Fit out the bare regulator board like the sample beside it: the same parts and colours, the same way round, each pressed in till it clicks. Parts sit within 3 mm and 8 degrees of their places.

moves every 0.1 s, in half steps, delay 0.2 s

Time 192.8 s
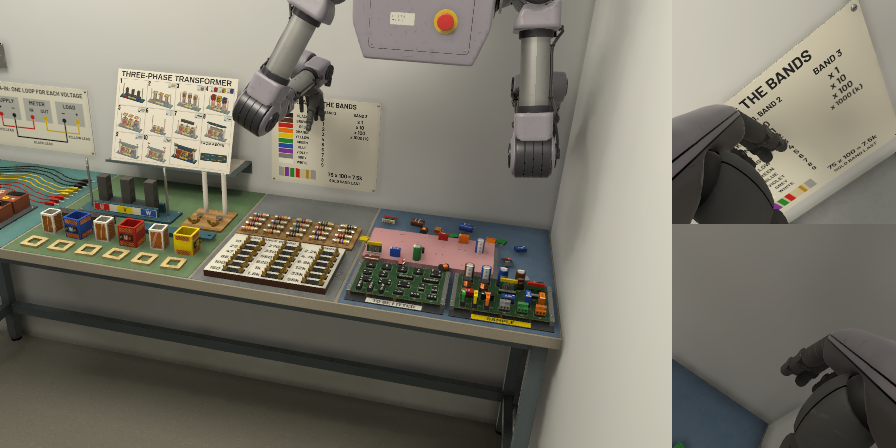C525 R641636679500600500524500597096t515488623i526605624m505606625r484606622l460602603e610609582 L489636725500600500476500403096t515512623i526395624m505394625r484394622l460398603e457602626

hold
Lm500502500
Lm500519499r501511501l500502501
Lm500544485r504542494l505524507
Li500501500m500555462r505563467l511553495
Lm500541456r503550447l512560467
Lm500517469r501522457l507538454
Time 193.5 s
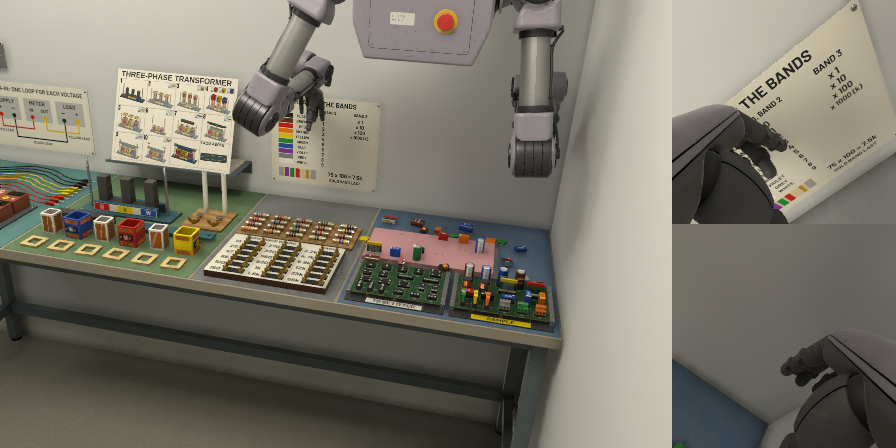C525 R641636679500600500524500597096t515488623i526605624m505606625r484606622l460602603e610609582 L489636725500600500476500403086t515512623i526395624m505428617r487423620l464413609e457602626

Lm500504487r500504479l501510466
Lm500501494r500501493l499498485
Lm500500496r500500495l500499494
Lm500500497l500500496
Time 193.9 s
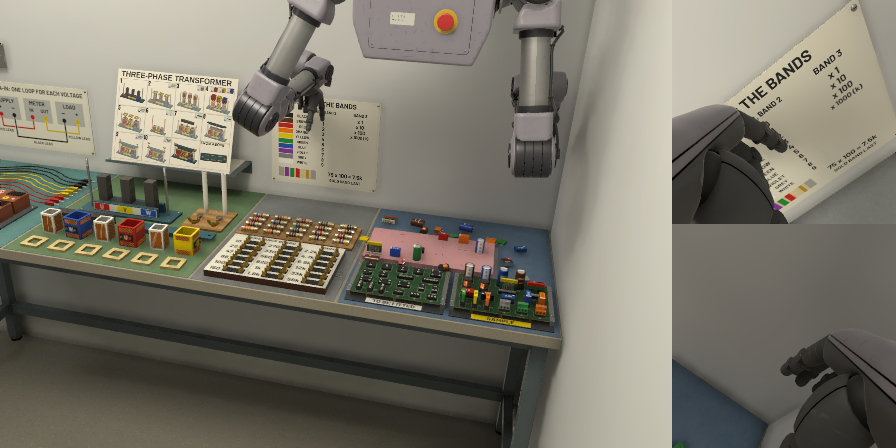C525 R641636679500600500524500597096t515488623i526605624m505606625r484606622l460602603e610609582 L489636725500600500476500403072t515512623i526396624m505456578r489461570l473463564e457602626

Rr501490501l500498501
Rr504458494l505476507
Rr505437467l511447495
Rr503449447l512440467
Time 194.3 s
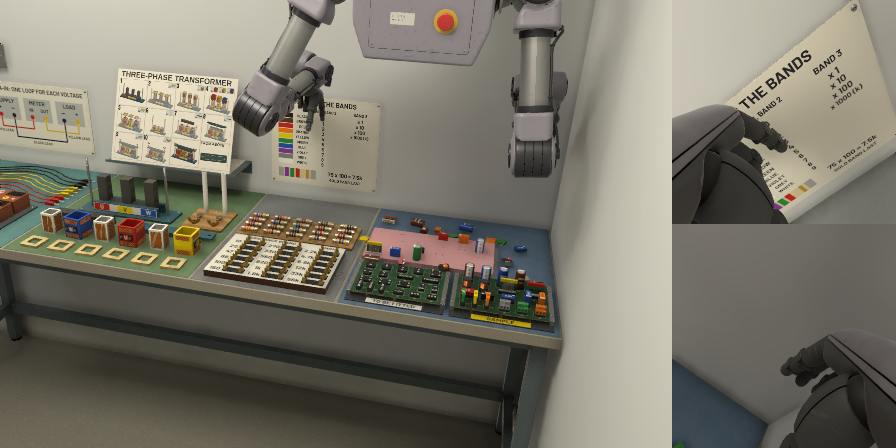C525 R641636679500600500524500597096t515488623i526605624m505606625r485599623l461600604e610609582 L489636725500600500476500403072t515512623i526396624m505456575r489460566l473462560e457602626

Rr501478457l507462454
Rr500496479l501490466
Rr500499493l499502485
Rr500500495l500501494
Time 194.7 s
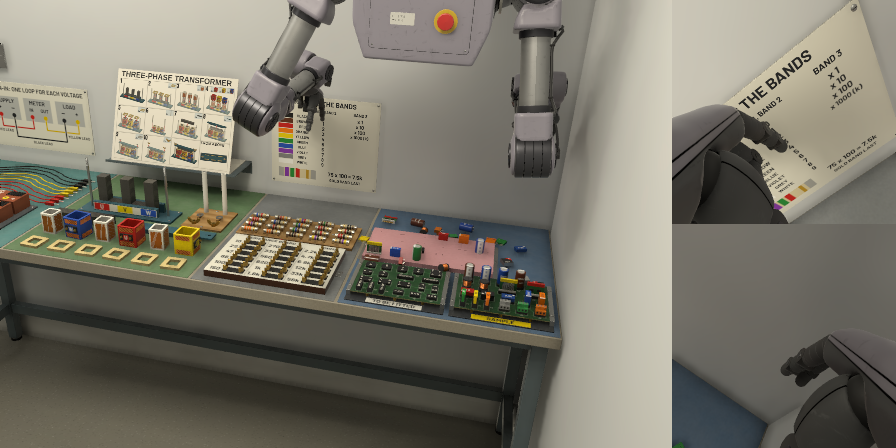C525 R641636679500600500524500597096t515488623i526605624m505606625r489540572l473536570e610609582 L489636725500600500476500403072t515512623i526396624m505456575r489460566l473462559e457602626

Rl500500496 B497501497
B489504488
B478508477
B467512466
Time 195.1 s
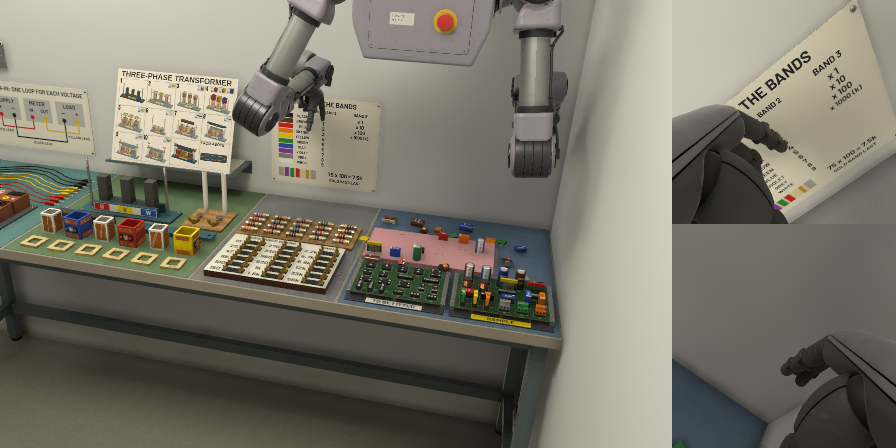C525 R641636678500600500525500597096t515488623i526605624m505606625r489540566l473538560e610609581 L489636725500600500475500403072t515512623i526396624m505456575r489460566l473462559e457602626

B458515456
B449519447
B443522441
B441523438
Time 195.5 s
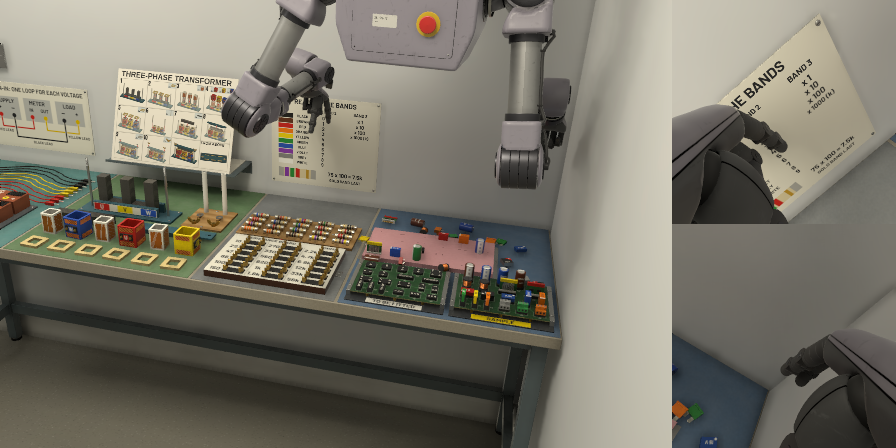C525 R639636659500600500533500594096t515488623i526605624m505606625r489540566l473538559e599609564 L492636720500600500467500406072t515512623i526396624m505456575r489460566l473462559e451602623

B439524435
B440524436
B441523437
B446521443
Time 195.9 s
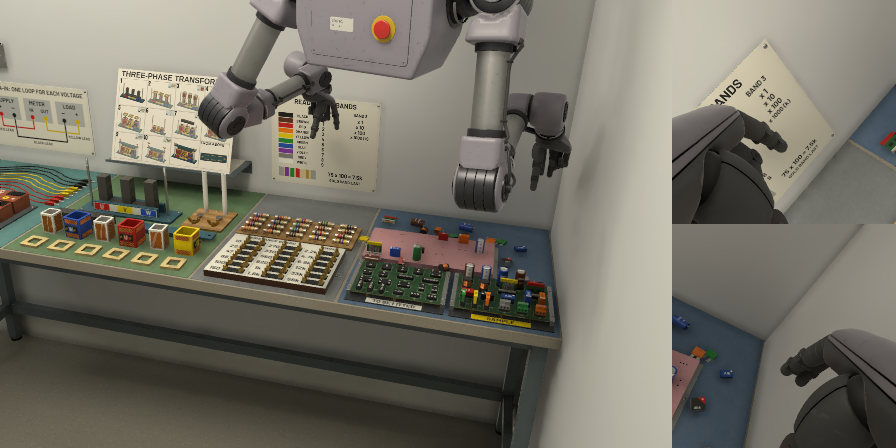C525 R628636614500600500552500585096t515488623i526605624m505606625r489540566l473538559e573609535 L497636705500600500448500415072t515512623i526396624m505456575r489460566l473462559e439602620

B451519448
B460515458
B470511468
B480507478
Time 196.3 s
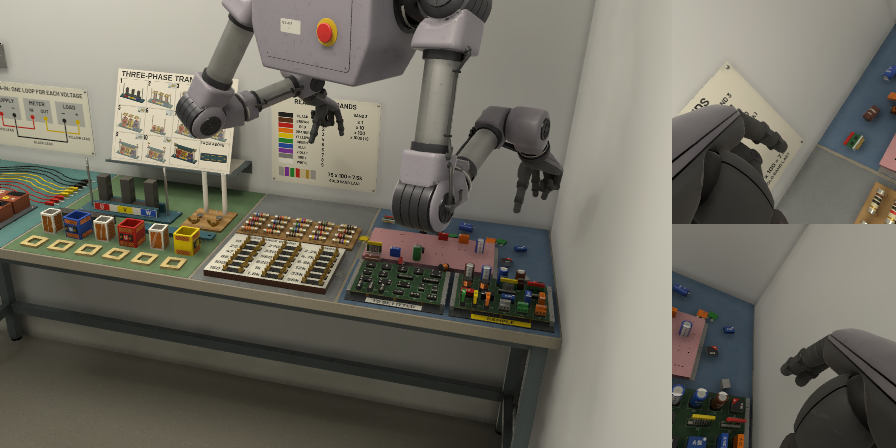C525 R612636582500600500566500575096t515488623i526605624m505606625r489540566l473538559e543609511 L498636692500600500434500425072t515512623i526396624m505456575r489460566l473462559e426602619

B491503490
hold
hold
hold
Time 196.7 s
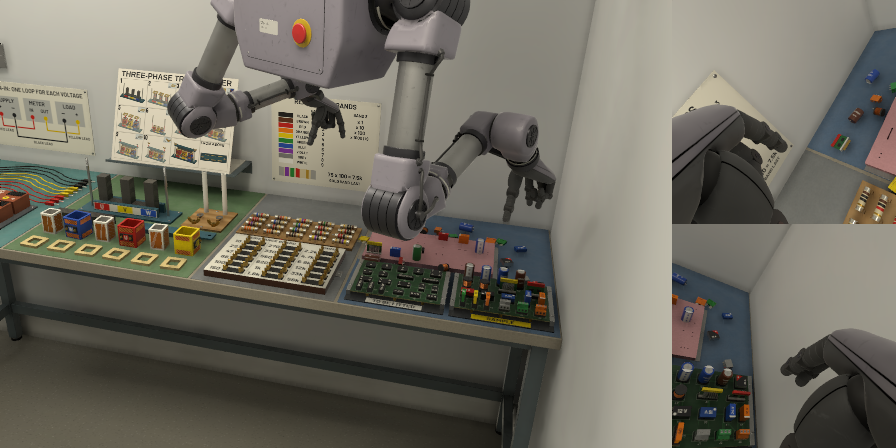C525 R606636572500600500570500572096t515488623i526605624m505606625r489540566l473538559e530609504 L498636689500600500430500428072t515512623i526396624m505456575r489460566l473462559e421602619

hold
R500502504501512508500t500501500i500499500m500499500 L509502485493504499500t500499500i500504501
R499504507504524518500t500504501i500496501m500495500 L519502469487506499500t500496501i499509501
R500504509504530523500t500507501i499493501m500492500 L525502463484508498500t500493501i499511501
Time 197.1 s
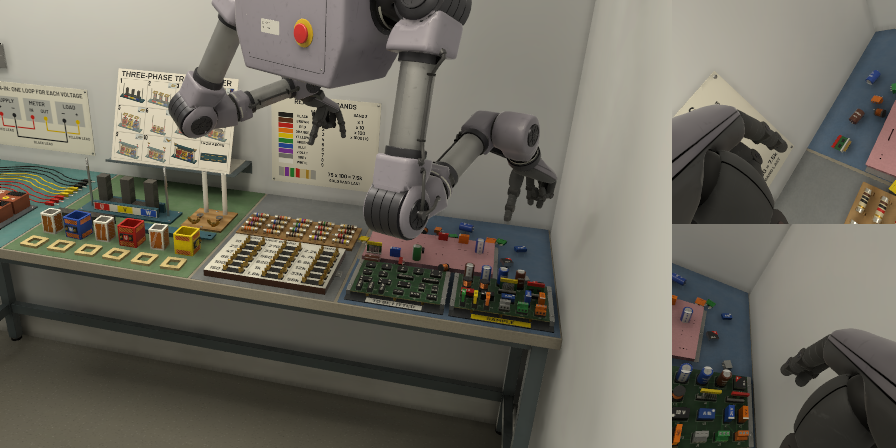C525 R607636572500600500570500571096t515488623i526605624m505606625r489540566l473538559e531609504 L499636689500600499430500428071t515512623i526396624m505456575r489460566l473462559e421602619

R501504506503530521500t500509501i499491501m500490500 L525502463482508499500t500491501i499511500
R500506509504530523500t500511500i499490500m500490500 L521502464482508499500t500489501i499510500
R500506509504530523500t500511500i499490500m500489500 L521504464484508498500t500489500i499511500
R499504507503530521500t500511500i499490500m500489500 L523504463484506498500t500489500i499511500
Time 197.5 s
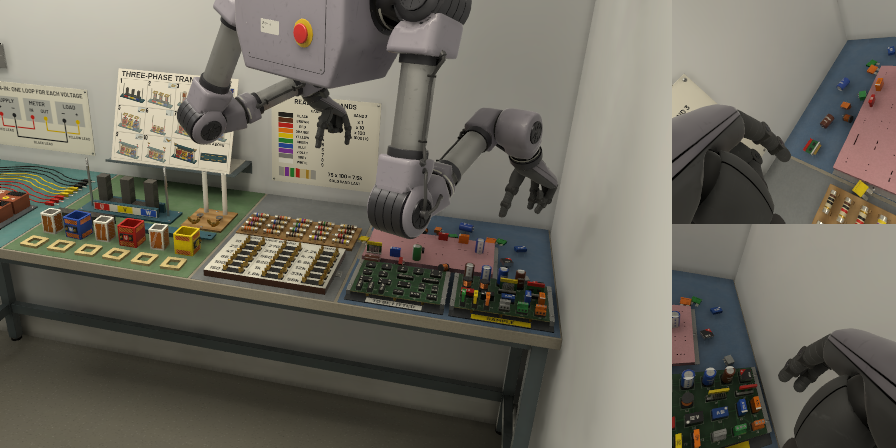C525 R606637574484599505583511554085t515497624i525596626m505597625r489540566l473538559e533611509 L504637680500599487426492433056t515503624i524409626m505456575r489460566l473462559e427605617

R499506507505530520500t500511500i499490500m500489500 L523502463482506499500t500489500i500505500
R500506509505528520500t500511500i499490500m500489500 L521504464482508499500t500489500i500505500
R499506507503528521500t500506500i500499500m500498500 L523504463482508499500t500497500i500505500
R497506508504530523500t501521497i499492499m500491498r500501498l500500498 L523504463484508498500t501483498i498521496m500500497r500499498l500500498
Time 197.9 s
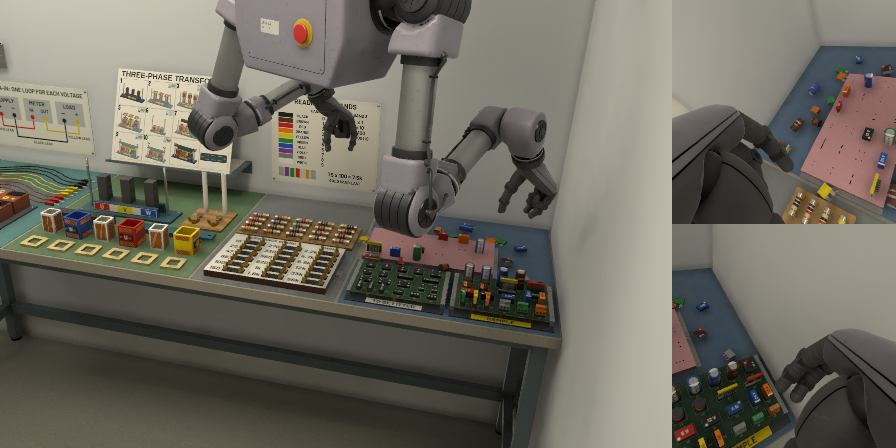C525 R605638576471595514591523535057t515510624i524583626m505583625r489540566l473538559e536612512 L508637672500597475423484438037t515490625i523420626m505456575r489460566l473462559e433608614

R499504507505530522500t500499500i500498500m500498500r500501500l500499500 L523504463484508498500t500501500i500501500m500500499r500499500l500501500
R499506507505530522500t500501500l500500501 L523504463482508499500t499500500m500500501r500500501l500500501
R499506507503528521500t499493501i500501500r500500501l500500501 L522502466482508499500t499503501i501491502l500500501
R499506507503528521500 L521504464484508498500t500501500i500497500m500500501
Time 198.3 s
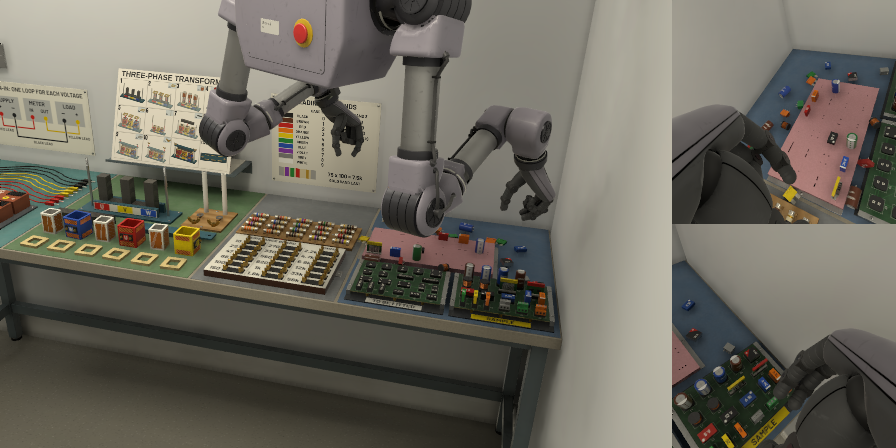C525 R604639578460588524592537515040t516521624i523577625m505576625r489540565l473537559e539612513 L513638663499593463419478446023t516481624i523430625m505456573r489459565l473463559e441611611

R498506505503530521500i500499500 L523504463484506498500
R498506505504530523500t500499500 L525504463482506499500
R497506508505528522500 L523504463482508499500
R497506508505530522500 L523504463484508498500
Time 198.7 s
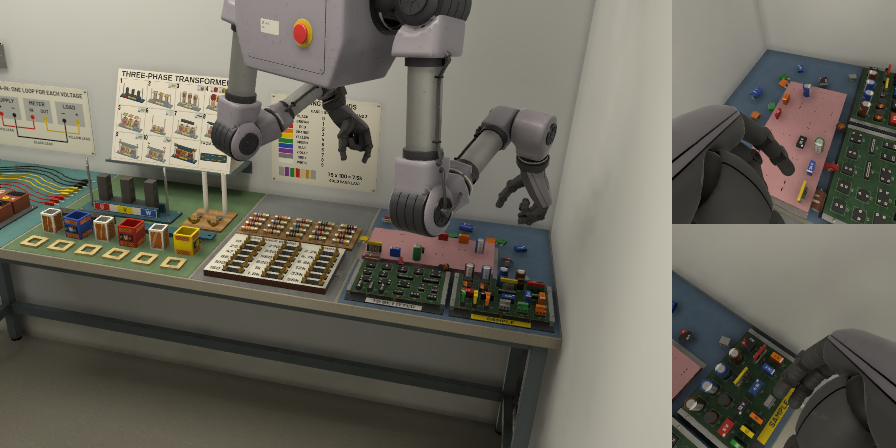C525 R603640580453581536586551497045t515517624i523577625m505577625r489540566l473538559e543612513 L518639655497588452416472453029t515484624i523424625m505456575r489460566l473462559e448612608

R496506506503530521500 L521504464484508498500t500499500
R496506506503530521500 L523504463482508499500
R496506506505526520500 L522504466485506500500
R497504503503516512500 L514502478491504500500
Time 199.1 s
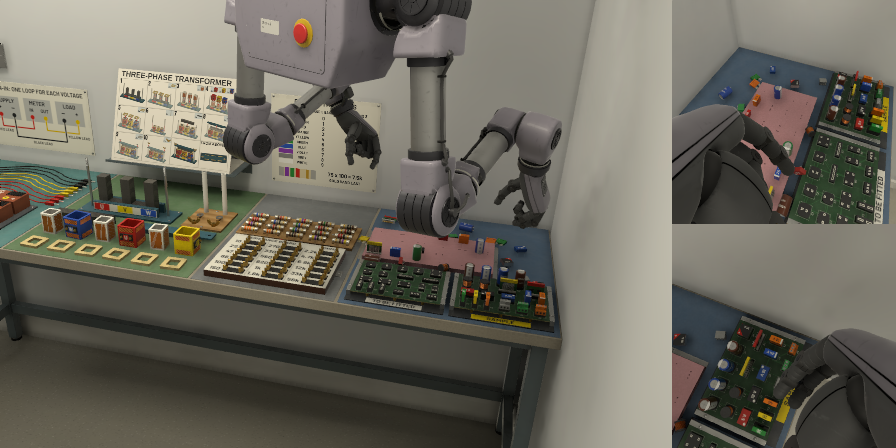C525 R603641583451572549574564480045t515517624i523577626m505577625r489540566l473538559e546612512 L522639647495581442413467462029t515484624i523424625m505456575r489460566l473462559e455613605

R501502502502506504500
R499500503 L498500501
hold
hold
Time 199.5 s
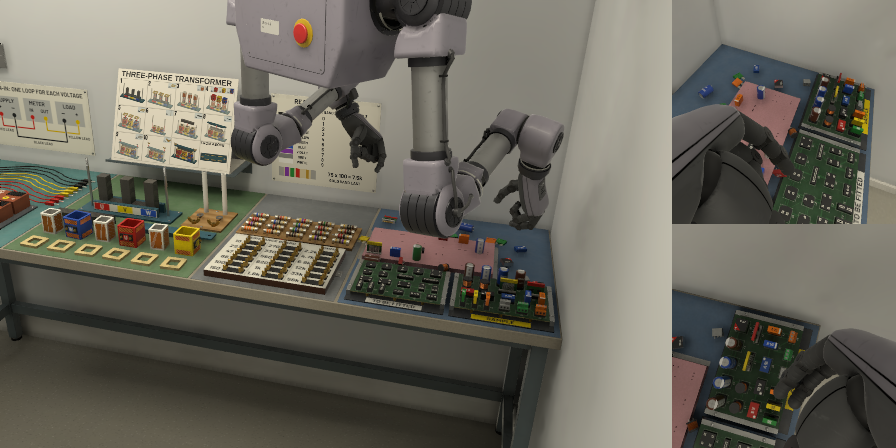C525 R602642584451567556567570475045t515517624i523577626m505577625r489540566l473538559e547611511 L525640643493578437413465466028t515483624i523424625m505456575r489460566l473462559e460613602

hold
R500504500 L501504502
R500514500e501514502 L500514500e497514503
R500528500e501530502 L500528500e497530503
R500542500e501542502 L500542500e498542501
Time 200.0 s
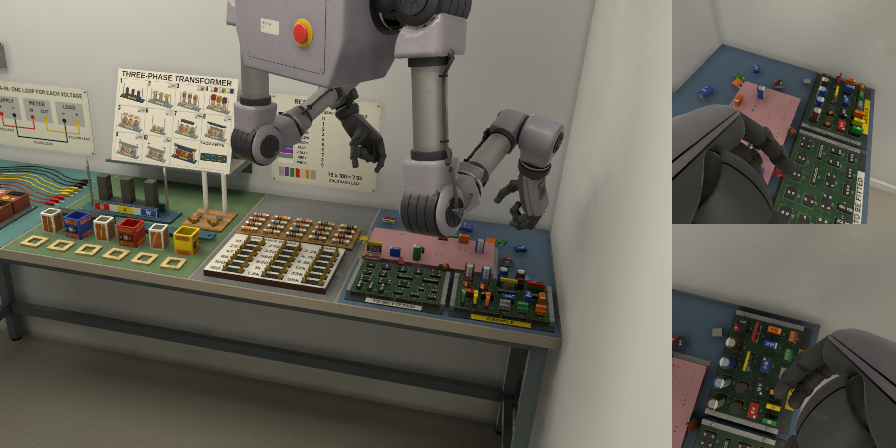C525 R602642584451567556567570475045t515517624i523577626m505577625r489540566l473538559e547611510 L525640643493578437413465466028t515483624i523424625m505456575r489460566l473462559e460613602

R500550500e498542501 L500550500e498542501
R500552500e498544501 L500550500e497542499
R499548498e498542501 L500546500e498542501
R500540500e501542502 L500542500e498540501
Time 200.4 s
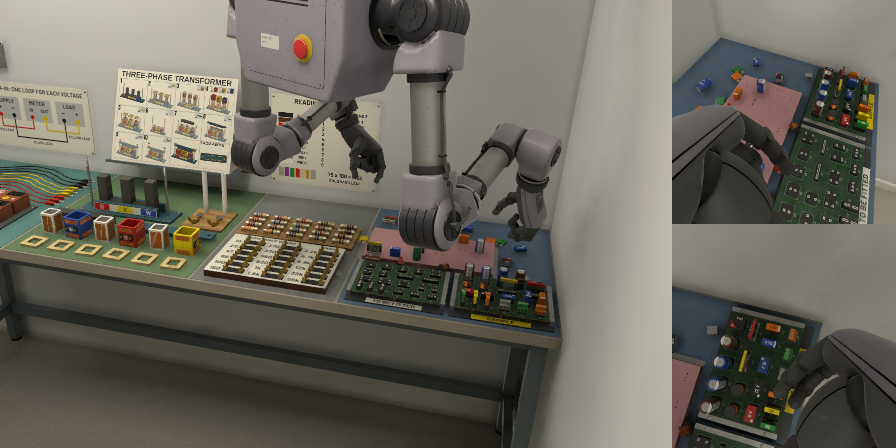C525 R602651584451567556567570475045t515517624i523577626m505577625r489540566l473538559e547619510 L525649643493578437412465466028t515483624i523424625m505456575r489460566l473462559e460621602

R500540500e501542502 L500540500e498542501
R500538500e501542502 L500538500e498540501
R500540500e501542502 L500540500e498542501
R500540500e501542502 L500542500e498542501
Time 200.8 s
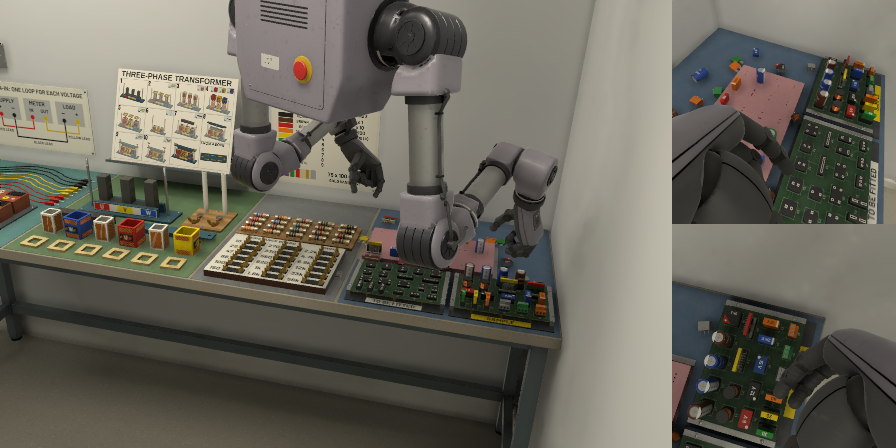C525 R602660584451567556567570475045t515517624i523577626m505577625r489540566l473538559e547628510 L525658643493578437413465466028t515483624i523424625m505456575r489460566l473462559e459630602

R500538500e503542501 L500540500e498542501
R500530500e504542500 L500530500e501542502
R500516500e504526500 L500514500e501526502
R500504500
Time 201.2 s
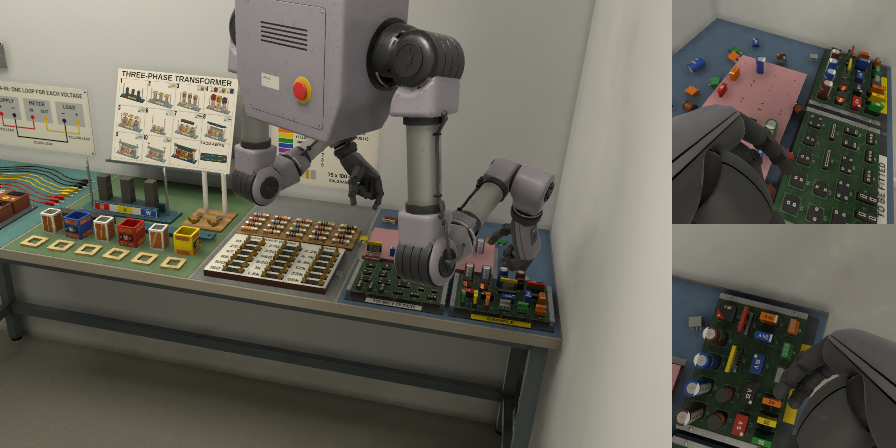C525 R602669584451567556567570475045t515517624i523577626m505577625r489540566l473538559e547637510 L525667643493578437413465466028t515483624i523424625m505456575r489460566l473462559e459639602

hold
hold
hold
R480504496502486505500 L503476531504494498500
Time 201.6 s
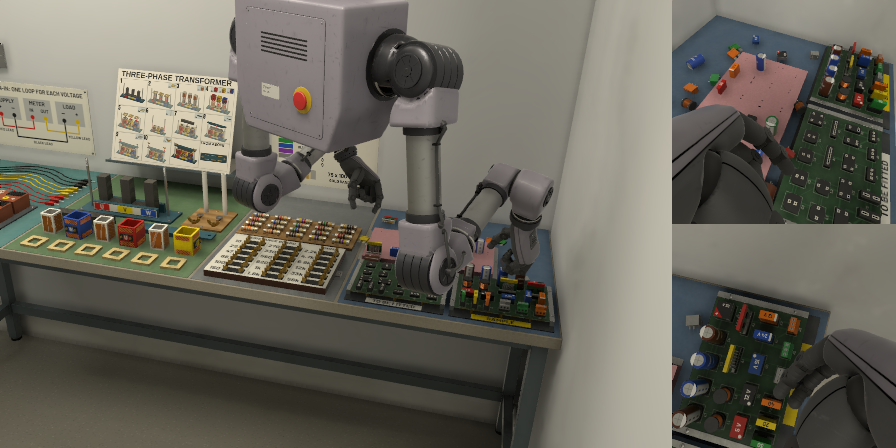C525 R602671584451567556567570475045t515517624i523577626m505577625r489540566l473538559e547640510 L525669643493578438413465466028t515483624i523424625m505456575r489460566l473462559e460642603

R462508493506472508500 L504452562506486499500
R453508493509468509500 L504440577508482499500
R452508491509468509500 L503440575508482499500
R454508490508468507500 L504442573508482499500
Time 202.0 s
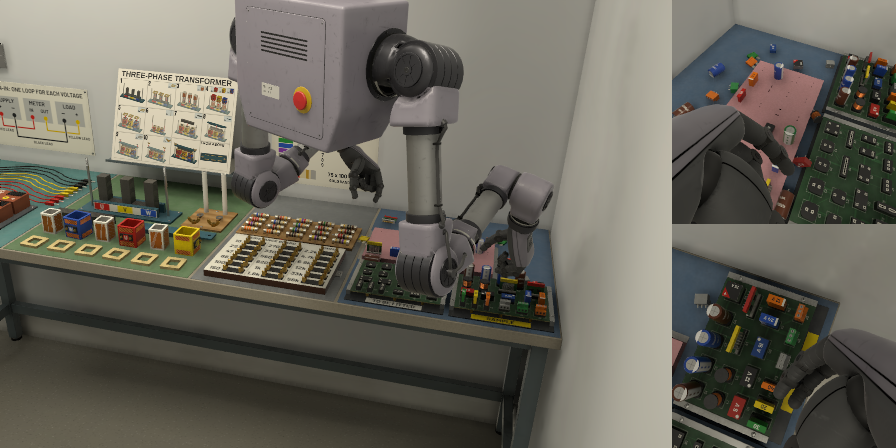C525 R597672582442563551567573486045t515517624i523577626m505577625r489540566l473538559e547640508 L526662651498580440415467459028t515483624i523424625m505456575r489460566l473462559e458642609

R452508491509466509500 L506440576508482499500
R453508493509468509500 L505442575508484499500
R455508492509468509500 L504442573508484499500
R455510492509468509500 L504442573508482499500
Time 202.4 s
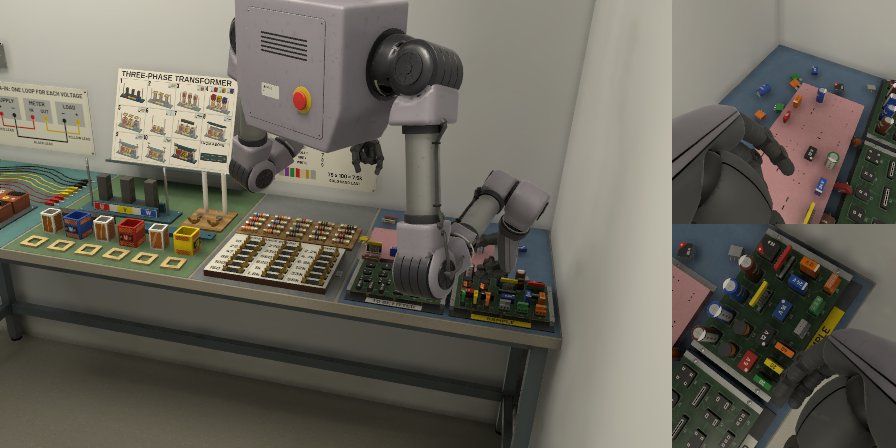C525 R586673580427556538563577507045t515517624i523577626m505577625r489540566l473538559e545638503 L527649668506583445421471446028t515483624i523424625m505456575r489460566l473462559e454639627

R453510493509466509500 L505442575508482499500
R453508493508466507500 L505442575508482499500
R455506492506470508500 L503444571510484498500
R472504495505482506500 L502466543505490498500
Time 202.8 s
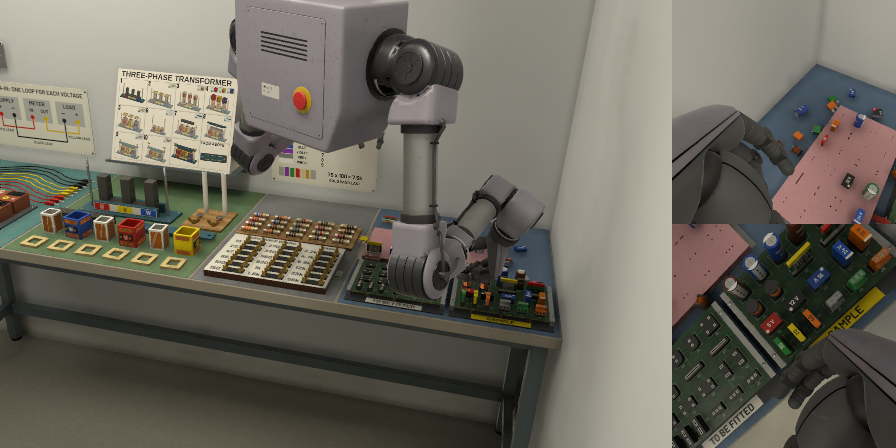C525 R575675578416549522554580526045t515517624i523577626m505577625r489540566l473538559e543638503 L529637684514586451428475435028t515483624i523424625m505456575r489460566l473462559e453634643

R490502498 L502490514502496499500
R499500498500498500500
hold
R501500502
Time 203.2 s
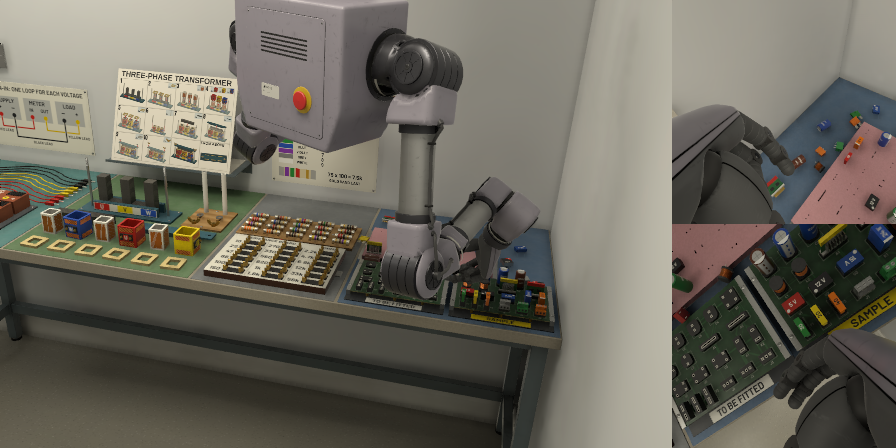C525 R570675577412546514548581534045t515517624i523577626m505577625r489540566l473538559e540639505 L529631692517588455432478430028t515483624i523424625m505456575r489460566l473462559e454629651

L499500498
hold
R502502499
hold
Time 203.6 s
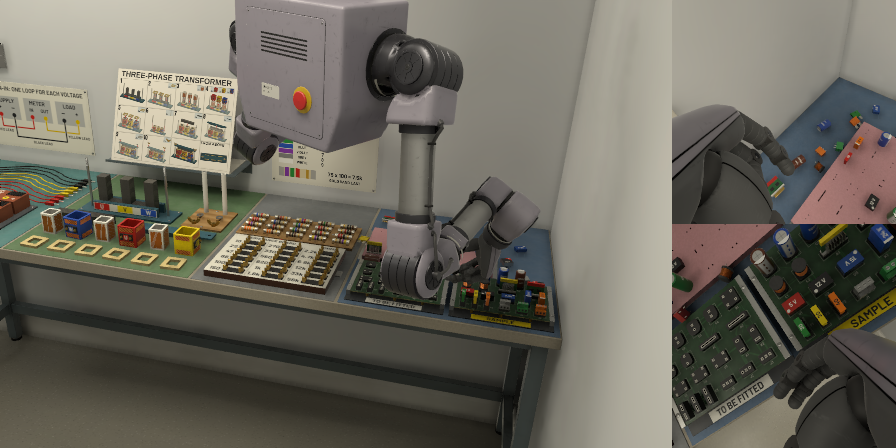C525 R570675577412546514548581534045t515517624i523577626m505577625r489540566l473538559e540639505 L529631692517588455432478430028t515483624i523424625m505456575r489460566l473462559e454629651

hold
hold
R506496508506488493500 L493514484488490503500
R514490516513476485500 L486530465478480505500
R516488521518470481500 L482538455475476507500
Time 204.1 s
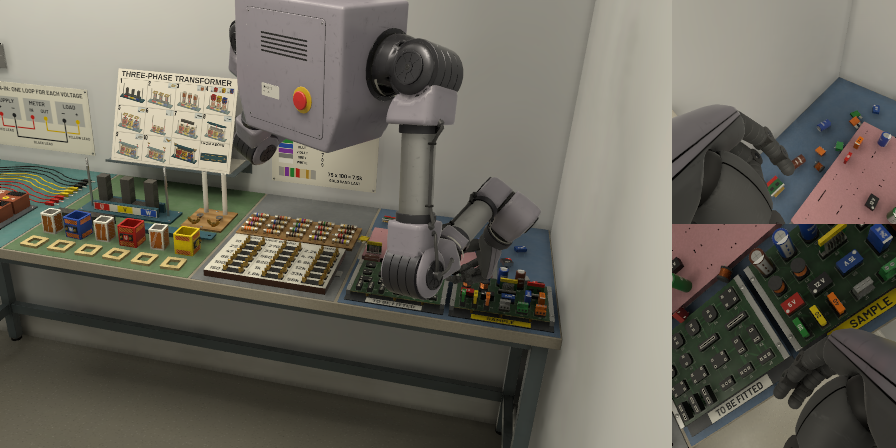C525 R570675577412546514548581534045t515517624i523577626m505577625r489540566l473538559e541639505 L529631692517588455432478430028t515483624i523424625m505456575r489460566l473462559e454629651

R515488519519470483500 L483538453473476508500
R515490519519470483500 L482536455474476510500
R514490518519472483500 L483536457474476510500
R514488518519472483500 L483536457473476508500
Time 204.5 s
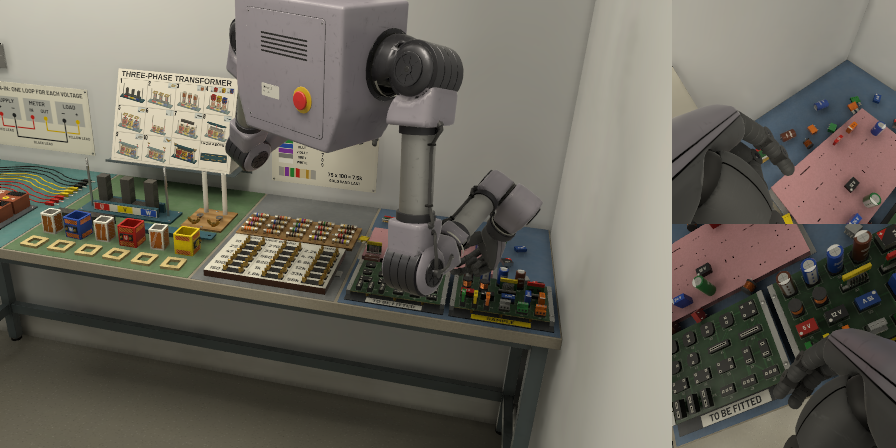C525 R573674580417555502548570553045t515517624i523577626m505577625r489540566l473538559e542640511 L526637683522580444446462425028t515483624i523424625m505456575r489460566l473462559e449632645

R514488518518472481500 L482536455473476508500
R514490518518472481500 L482536455475476507500
R513490518519472483500 L483536457475476507500
R514488518519470483500 L484536455473476508500
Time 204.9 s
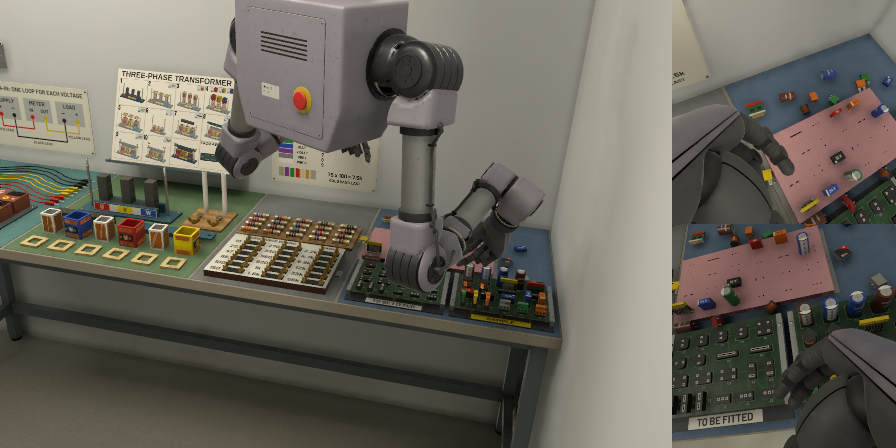C525 R577672584426567493543555571045t515517624i523577626m505577625r489540566l473538559e543641516 L522645673528569433463444426028t515483624i523424625m505456575r489460566l473462559e443634637

R514488518517470484500 L484534455474476510500
R514490518518470481500 L481536454474476510500
R512490517518472481500 L481538454475476507500
R512490517517472484500 L480536456475476507500
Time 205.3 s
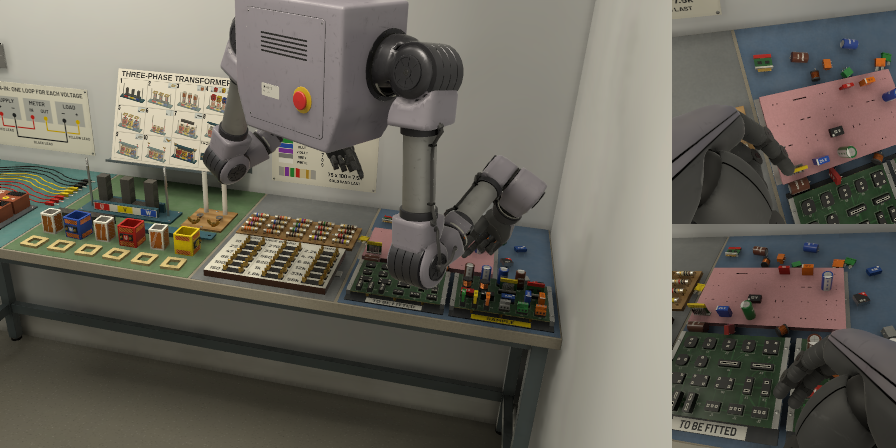C525 R581670587437577488532540586045t515517624i523577626m505577625r489540566l473538559e545642520 L519652663537557427480428433028t515483624i523424625m505456575r489460566l473462559e437636629

R514490516517472484500 L482536455475476507500
R516488517519470483500 L481536454473476508500
R513490514519472483500 L481536454473476508500
R513490514519472483500 L481536454475476509500
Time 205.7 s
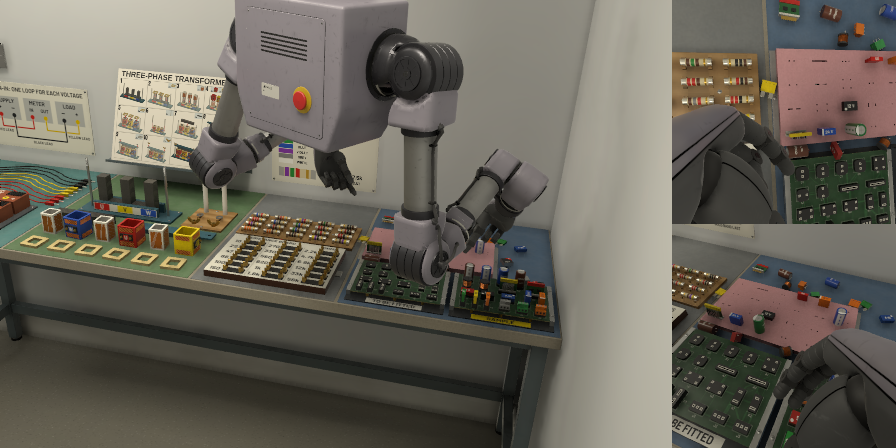C525 R584668591451586486516524596045t515517624i523577626m505577625r489540566l473538559e546642524 L515660653548545425496416446028t515483624i523424625m505456575r489460566l473462559e430635621

R514490516519472483500 L483536453475476509500
R514490516518472481500 L483536453475476507500
R513490514517472484500 L482534455475478507500
R506494508509482491500 L488520473485488505500
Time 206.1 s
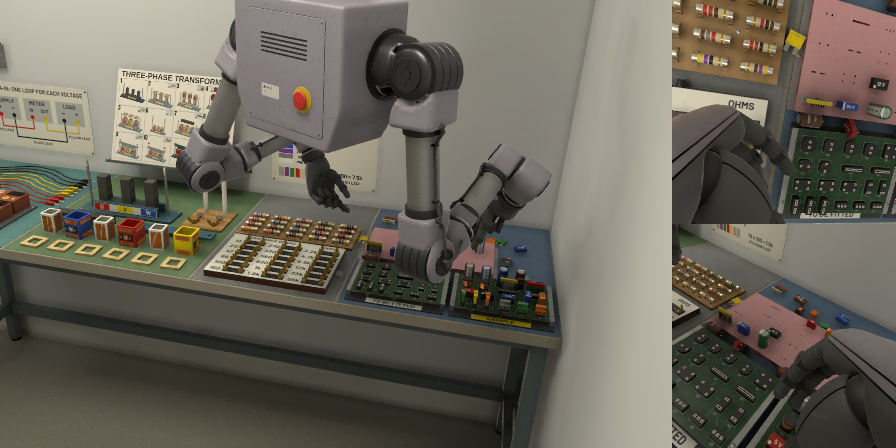C525 R587666594464593489500512599045t515517624i523577626m505577625r489540566l473538559e549642525 L512666644558536427508408462028t515483624i523424625m505456575r489460566l473462559e425634611

R503498503503494497500 L498506490495496502500
L501500502
hold
hold
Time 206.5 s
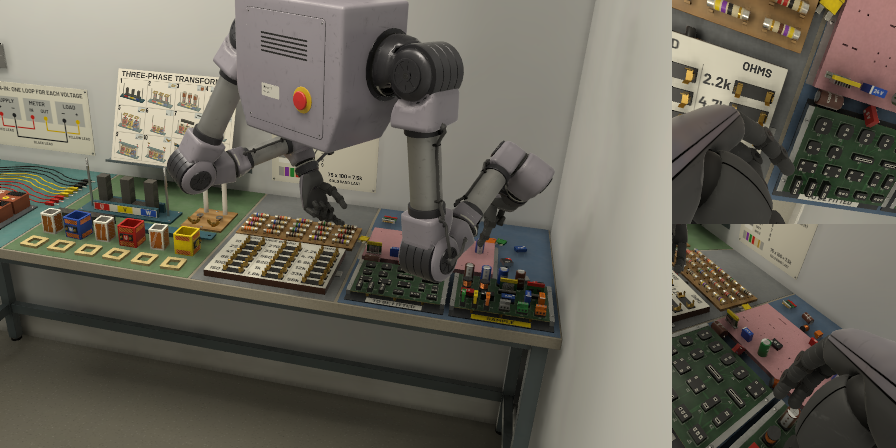C525 R590665596475597493484503599045t515517624i523577626m505577625r489540566l473538559e550642526 L510671636566528430516404477028t515483624i523424625m505456575r489460566l473462559e422632606

hold
B501503497
B503511486
B505523471
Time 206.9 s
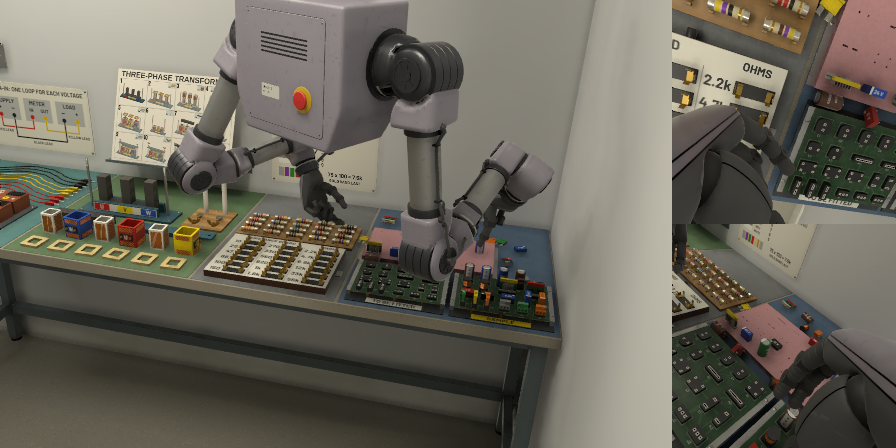C525 R590665596475597493485503599045t515517624i523577626m505577625r489540566l473538559e550642526 L510671637565528430516404477028t515483624i523424625m505456575r489460566l473462559e422633606

B508535456
B511544444
B514551436
B515556429
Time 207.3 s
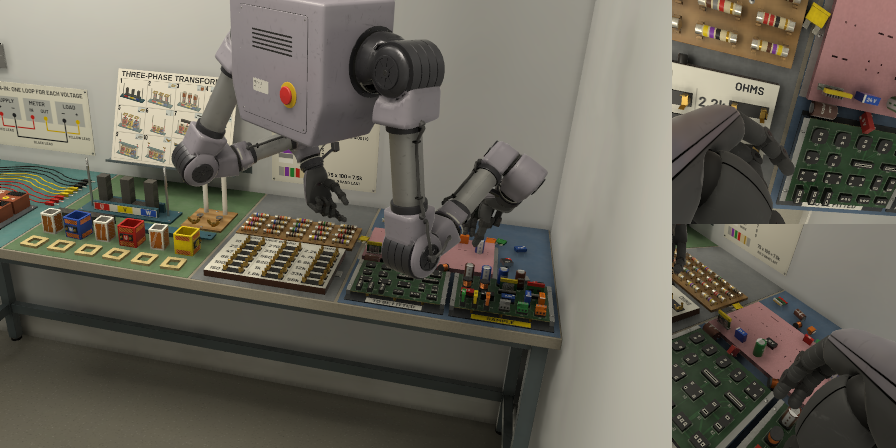C525 R587665596474597496494503600045t515517624i523577626m505577625r489540566l473538559e542642530 L511672644558528424514404475028t515483624i523424625m505456575r489460566l473462559e421633619

B516558427
B515554431
B513550437
B511542446
